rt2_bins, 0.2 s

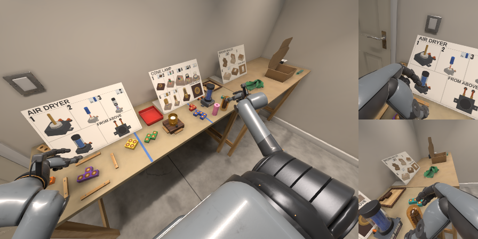R 473 -680 153, 78 10 -62, 11 -99 -2, 74, tips 17 2 124, 28 92 125, 6 93 125, -13 40 66. L 537 177 170, 46 -56 -69, -77 -63 -1, 29, tips 16 -15 123, 26 -77 125, 6 -44 74, -13 -40 66. Base. Head -33 45. Camera 118 -45 594, 59 -39 -71, -55 -84 0

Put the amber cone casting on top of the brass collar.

0 114 108 118 129 126 117 58 128 128 128 128 128 128 128 128 128 128 128 128 128 128 128 128 128 128 179 128 128 128 128 128 128 128 128 128 128 128 128 128 128 128 128 128
